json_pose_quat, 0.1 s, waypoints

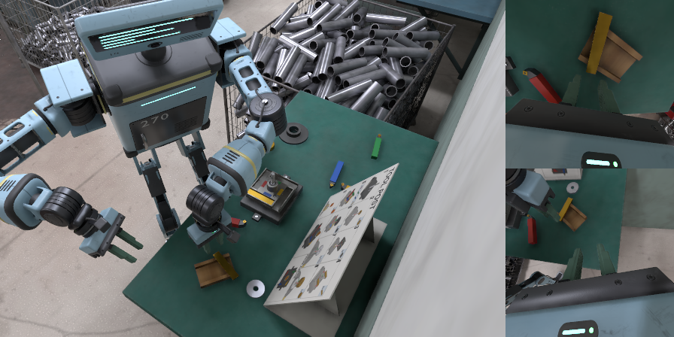R 503 -260 150, 45 47 -76, 72 -69 0, 28. L 537 -61 60, 0 0 -100, 17 -99 0, 33. Base. Camera 1042 -206 1003, -56 31 -76, 49 87 -1
{"right": {"position": [0.503, -0.260, 0.150], "rotation": [0.136, -0.864, -0.366, -0.317], "gripper": 0.028}, "left": {"position": [0.537, -0.061, 0.060], "rotation": [0.000, 0.996, 0.085, 0.001], "gripper": 0.033}, "base": [0.000, 0.000, 0.000]}

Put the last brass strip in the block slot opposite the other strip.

{"right": {"position": [0.502, -0.258, 0.150], "rotation": [0.133, -0.866, -0.362, -0.317]}, "left": {"position": [0.537, -0.061, 0.058], "rotation": [0.001, 0.996, 0.086, 0.003]}}
